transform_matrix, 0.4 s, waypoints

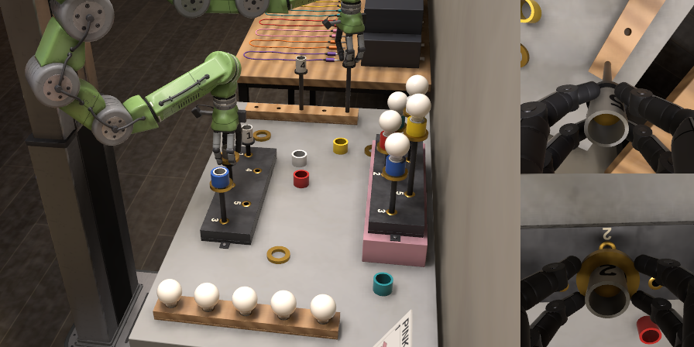R 331 -2 137, 0 0 -100, 0 100 0, 45, tips 19 -30 147, 18 31 147, -18 30 147, -18 -29 147. L 614 457 223, 0 0 -100, -50 87 0, 12, tips 18 13 147, 18 -14 147, -18 -15 146, -18 14 147. Base. Camera 737 -1520 1121, -17 81 -56, 98 18 -4
right matrix: -1.000 0.001 -0.001 0.331 0.001 1.000 -0.001 -0.002 0.001 -0.001 -1.000 0.137; gripper: 0.045; thumb: 0.019 -0.030 0.147; index: 0.018 0.031 0.147; middle: -0.018 0.030 0.147; ring: -0.018 -0.029 0.147
left matrix: -0.866 -0.500 -0.001 0.614 -0.500 0.866 -0.003 0.457 0.002 -0.002 -1.000 0.223; gripper: 0.012; thumb: 0.018 0.013 0.147; index: 0.018 -0.014 0.147; middle: -0.018 -0.015 0.146; ring: -0.018 0.014 0.147
base: 0.000 0.000 0.000

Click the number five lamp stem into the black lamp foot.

right matrix: -1.000 0.001 -0.001 0.335 0.001 1.000 -0.001 -0.005 0.001 -0.001 -1.000 0.184; gripper: 0.063; thumb: 0.019 -0.039 0.147; index: 0.018 0.039 0.147; middle: -0.018 0.039 0.147; ring: -0.018 -0.039 0.147
left matrix: -0.866 -0.500 0.001 0.614 -0.500 0.866 -0.001 0.457 0.000 -0.002 -1.000 0.223; gripper: 0.000; thumb: 0.018 -0.003 0.138; index: 0.018 0.012 0.134; middle: -0.018 0.010 0.134; ring: -0.018 -0.012 0.133
